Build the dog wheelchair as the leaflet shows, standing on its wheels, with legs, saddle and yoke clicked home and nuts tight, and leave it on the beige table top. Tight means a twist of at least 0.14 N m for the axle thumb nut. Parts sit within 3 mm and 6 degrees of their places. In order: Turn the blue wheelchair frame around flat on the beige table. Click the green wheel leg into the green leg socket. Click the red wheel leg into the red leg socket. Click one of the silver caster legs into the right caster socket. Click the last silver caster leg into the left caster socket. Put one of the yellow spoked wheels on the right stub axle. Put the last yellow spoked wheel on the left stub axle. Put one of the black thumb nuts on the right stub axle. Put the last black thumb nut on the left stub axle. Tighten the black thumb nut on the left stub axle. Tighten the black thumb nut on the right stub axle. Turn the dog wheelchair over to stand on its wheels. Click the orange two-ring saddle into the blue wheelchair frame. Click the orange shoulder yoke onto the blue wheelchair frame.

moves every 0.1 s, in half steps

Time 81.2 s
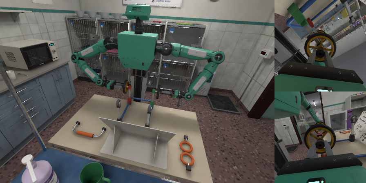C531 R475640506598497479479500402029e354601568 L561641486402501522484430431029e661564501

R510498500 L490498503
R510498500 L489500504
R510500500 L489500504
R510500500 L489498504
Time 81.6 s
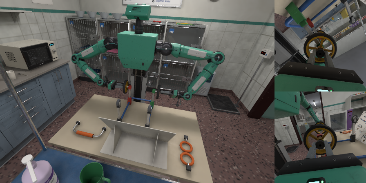C531 R477640506598497479479500402029e355603567 L559641487402501521484430430029e661565501

hold
hold
R502498501543498489500 L498500503479500504500
R503498502586498479500 L496500502458500509500
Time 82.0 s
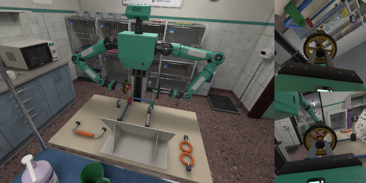C531 R478640505598498479479513403029e354603566 L558641487402501521485426435029e661565501

R503498502602498476500e489486467 L496500502450500510500
R502498501605498476500 L496500502447500511500
R502498501606498474500 L496500502447500511500
R502498501603498475500 L496500502450500510500
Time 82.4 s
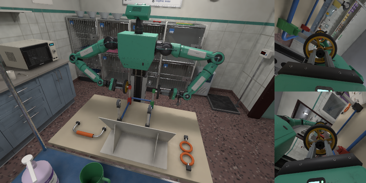C531 R478640506598498478487573433029e352600561 L558641487402501521491408462029e661565501

R503498500603498475500e493486462 L496500502450500510500
R503500500605498473500 L496500502448500509500
R503500500605498473500 L496500502447500511500
R503500500605498473500 L496500502448500509500
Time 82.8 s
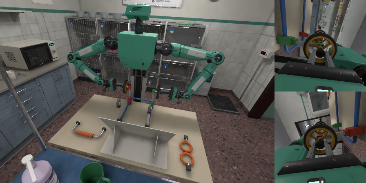C531 R478639506598498478505599513029e351596555 L558641487402500521501400503029e661566501

R503500500605498473500 L496498502448500509500
R501500498605498473500e497488460 L496498502448500509500
R501502498603498475500 L497498500448500509500
R503502500603498475500 L497498500448500509500
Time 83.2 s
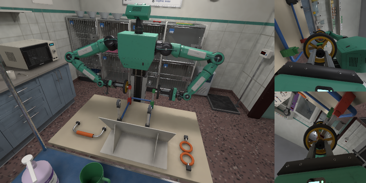C531 R478639506598497479517567572029e350593548 L558641487402500521507407535029e661566501

R503502500606498474500 L497498500448500509500
R503502500606498474500e501488458 L497498500448500509500
R503502500605498476500 L499500502447500508500
R503502500603498475500 L499498502447500508500
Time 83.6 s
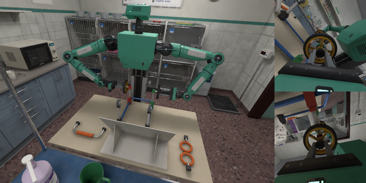C531 R478639505598498478521484597029e349590541 L558641487402500521515430570029e661566501

R503502500605498473500 L498498503448500509500
R502502501606498474500 L498498503448500509500
R503502502605498476500 L499498502448500509500
R503502502603498475500e504498478 L497498500448500509500
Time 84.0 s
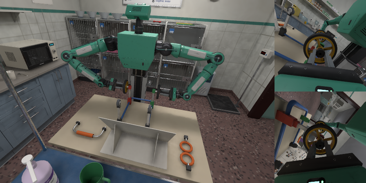C531 R478639505598498478511418557029e349587534 L558641487402500521520463591029e661566501

R503502502605498473500e503506492 L497498500448500509500
R503502502605498473500e502506497 L498498503450498510500
R503500502605498473500e503504492 L498498503450498510500
R503500502599498474500e504506495 L499498502451500509500
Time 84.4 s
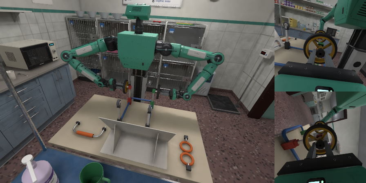C531 R478640505598499478495402483029e350586534 L558641487402500521521500598029e661566501

R503500502574498480500e503508500 L497498500462500507500
R502500504545498486500 L496498502478498503500
R502498504522500491500 L498498503
hold
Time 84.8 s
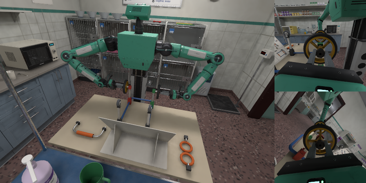C531 R478640505598499479487416447029e350587534 L558641487402500521521519596029e661566501

L496498502498500499500
hold
hold
R502498501500500497516 L498498503501498498516
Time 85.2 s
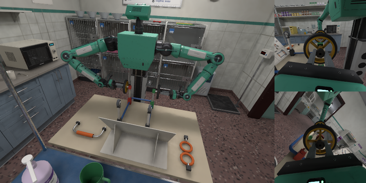C531 R478640505598499479487417446029e350587534 L558641487402500521521520596029e661566501

hold
hold
hold
R500500503493500500500 L500498500507500498500
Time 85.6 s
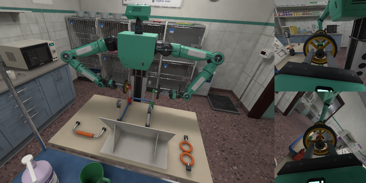C531 R478640505598498479486417446045e350587533 L558641487402500521520520596045e661566501

R500500503461500509500 L500498500544500491500
R499498502428500516500 L500500503584500480500
R498498503410502520500 L499500504604500478500
R498500503407502521500 L499498502607498477500
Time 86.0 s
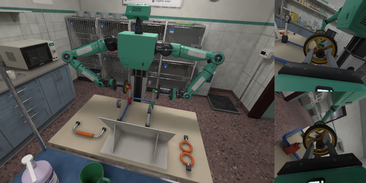C531 R478640505598497479495401489045e350590538 L558641487402500521520467592045e661566501

R499500504407502521500 L499498502608498476500
R500498503409500522500 L500498503608500476500
R499500502409502522500 L500500503607500477500
R499500502407502521500 L500500503605500476500
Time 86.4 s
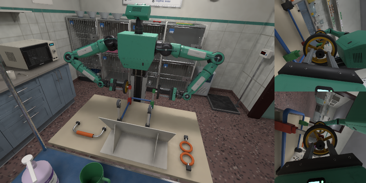C531 R478640505598497479509417555045e350593545 L558641487402501521508408539045e661566501

R499500504407502521500 L499498502606500474500
R499498502409502522500 L499498502608498476500
R499498502409502522500 L500500503607498477500
R500498503409500522500e503508520 L500500503607498477500
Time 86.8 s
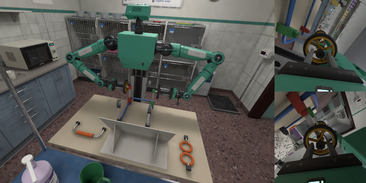C531 R478639505598497479520473594045e350596552 L558641487402501521491408462045e661566501

R500500503409500522500 L499498502608500476500
R499500502407502521500 L499498502608500476500
R498500503407502521500 L499498502605500476500
R499498504407502521500 L500498503605500476500
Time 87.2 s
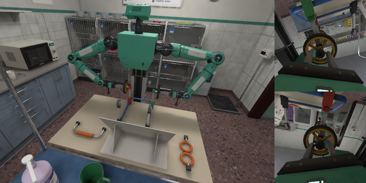C531 R478640505598497479520542588045e351598557 L558641487402501521480466408045e661566501

R500498503409502522500 L500498503607498477500
R502500501409500522500 L500500503608498476500
R499500502408500519500e507512518 L499500502608500476500
R499498502408502519500 L499498502607500477500
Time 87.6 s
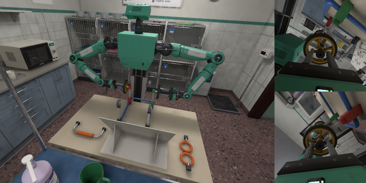C531 R478640505598497479511591540045e353601562 L558641487402501521481546413045e661566501

R499498502407502521500 L499498502607500477500
R500498503407502521500 L500498503607500477500
R500500503409500522500 L500498503607498477500
R500500503410500520500 L499498502608498476500
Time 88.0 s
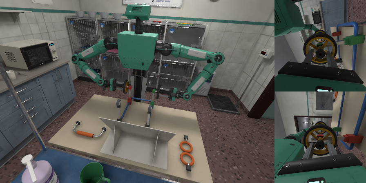C531 R478640505598498479496596472045e355604567 L558641487402500521494596473045e661566501

R500498503408502519500 L499498502608500476500
R500498503411502519500 L499498502601500478500
R500498503434500515500e508508513 L500500503580500482500
R499498502461500509500 L500500503554500488500
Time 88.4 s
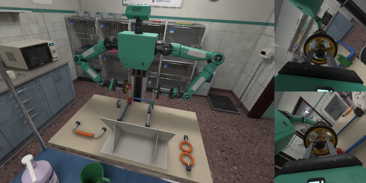C531 R478639506598497479485561422045e358607573 L558641487402500521510589544045e661566501

R499500502483500502500 L500498500528500493500
L499498502
hold
R499498502500500500460 L500500503499500502460
